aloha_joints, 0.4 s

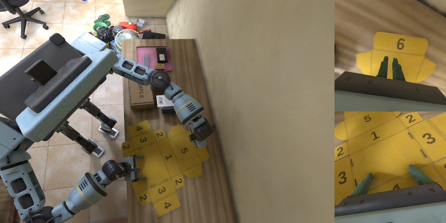R joints 101 35 -88 112 45 -55 44, 545 -37 19, 49 44 -75, 67 -74 0, 100. L joints 122 16 -96 37 91 -87 71, 704 242 78, 3 7 -100, 76 -65 -2, 13. Torso joints 360. Base. Camera 588 -84 1022, -10 37 -92, 84 53 12
[2.125, 0.275, -1.677, 0.654, 1.590, -1.521, 1.246, 0.12, 1.767, 0.616, -1.533, 1.956, 0.784, -0.965, 0.768, 0.91, 0.360, 0.000, 0.000, 0.000]

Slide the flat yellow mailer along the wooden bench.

[2.085, 0.274, -1.672, 0.650, 1.571, -1.483, 1.248, 0.12, 1.730, 0.665, -1.530, 2.069, 0.692, -1.061, 0.884, 0.91, 0.360, 0.000, 0.000, 0.000]
